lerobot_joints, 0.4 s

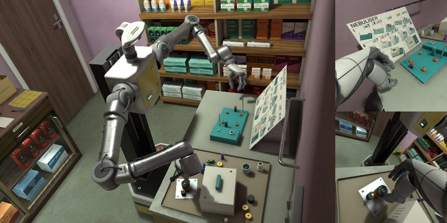R joints 26 75 -21 114 118 -100 -90, 433 -394 95, 0 1 -100, -68 73 1, 51, tips 13 17 134, 26 84 136, 7 85 135, -11 44 71. L joints 26 89 -48 131 58 -26 51, 529 299 108, -1 -38 -93, -94 31 -11, 32, tips 15 -27 134, 25 -74 136, 7 -75 135, -11 -43 71. Torso joints 664. Base. Camera 832 -1061 1168, -39 65 -65, 91 37 -18
{"right_j1.pos": 25.8, "right_j2.pos": 75.1, "right_j3.pos": -21.4, "right_j4.pos": 113.9, "right_j5.pos": 118.3, "right_j6.pos": -100.0, "right_j7.pos": -90.3, "right_grip.pos": 50, "right_thumb_x.pos": 13.1, "right_thumb_y.pos": 17.1, "right_thumb_z.pos": 133.9, "right_index_x.pos": 25.8, "right_index_y.pos": 84.4, "right_index_z.pos": 135.9, "right_middle_x.pos": 6.5, "right_middle_y.pos": 85.1, "right_middle_z.pos": 135.4, "right_ring_x.pos": -10.6, "right_ring_y.pos": 43.8, "right_ring_z.pos": 71.2, "left_j1.pos": 26.3, "left_j2.pos": 89.2, "left_j3.pos": -47.6, "left_j4.pos": 131.3, "left_j5.pos": 58.2, "left_j6.pos": -26.1, "left_j7.pos": 51.1, "left_grip.pos": 31, "left_thumb_x.pos": 14.6, "left_thumb_y.pos": -26.6, "left_thumb_z.pos": 134.4, "left_index_x.pos": 25.4, "left_index_y.pos": -74.4, "left_index_z.pos": 135.7, "left_middle_x.pos": 6.9, "left_middle_y.pos": -74.8, "left_middle_z.pos": 135.3, "left_ring_x.pos": -10.8, "left_ring_y.pos": -43.5, "left_ring_z.pos": 71.0, "t1.pos": 664.3, "forward.pos": 0.0, "left.pos": 0.0, "turn_left.pos": 0.0}

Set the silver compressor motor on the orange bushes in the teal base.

{"right_j1.pos": 25.5, "right_j2.pos": 74.5, "right_j3.pos": -21.6, "right_j4.pos": 112.6, "right_j5.pos": 117.0, "right_j6.pos": -100.8, "right_j7.pos": -91.7, "right_grip.pos": 49, "right_thumb_x.pos": 13.0, "right_thumb_y.pos": 17.7, "right_thumb_z.pos": 133.9, "right_index_x.pos": 25.8, "right_index_y.pos": 84.2, "right_index_z.pos": 135.8, "right_middle_x.pos": 6.5, "right_middle_y.pos": 85.2, "right_middle_z.pos": 135.4, "right_ring_x.pos": -10.5, "right_ring_y.pos": 43.8, "right_ring_z.pos": 71.2, "left_j1.pos": 26.2, "left_j2.pos": 89.2, "left_j3.pos": -47.6, "left_j4.pos": 131.3, "left_j5.pos": 58.2, "left_j6.pos": -26.1, "left_j7.pos": 51.1, "left_grip.pos": 30, "left_thumb_x.pos": 14.9, "left_thumb_y.pos": -27.2, "left_thumb_z.pos": 133.9, "left_index_x.pos": 26.2, "left_index_y.pos": -74.5, "left_index_z.pos": 135.4, "left_middle_x.pos": 6.9, "left_middle_y.pos": -75.1, "left_middle_z.pos": 134.8, "left_ring_x.pos": -10.8, "left_ring_y.pos": -43.5, "left_ring_z.pos": 71.0, "t1.pos": 664.5, "forward.pos": 0.0, "left.pos": -0.1, "turn_left.pos": 0.0}
